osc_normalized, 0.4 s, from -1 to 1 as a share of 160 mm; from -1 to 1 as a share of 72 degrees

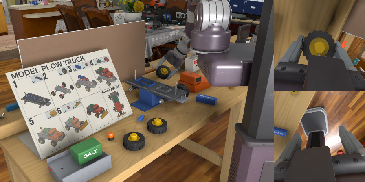R 326 -127 1019, 0 0 -100, 0 -100 0, 94. L 491 314 872, 16 57 -81, 42 71 57, 75. Base. Camera -801 406 1329, 91 4 -40, 4 -100 -2

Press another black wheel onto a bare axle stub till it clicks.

[0.000, 0.000, 0.000, 0.000, 0.000, 0.000, -1.00, -0.042, 0.041, 0.008, 0.019, -0.103, 0.212, -0.38, 0.000, 0.000, 0.000]
